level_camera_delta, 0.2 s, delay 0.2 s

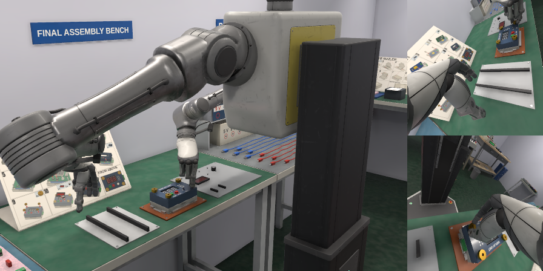R -40 543 1289, 0 100 0, 4 0 -100, 5, tips 16 36 134, 18 65 135, 7 49 68, -11 46 60. L -330 504 1074, 0 100 0, -3 0 -100, 84, tips 11 -1 133, 26 -101 135, 7 -101 135, -11 -43 71. Base. Camera 1418, 0 28 96, 100 0 0

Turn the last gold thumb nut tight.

R500499499501446500502t500499500i500502500m500500500r500499501 L500500500500500500501t500500500i500500500m500500500r500500500 B500500500
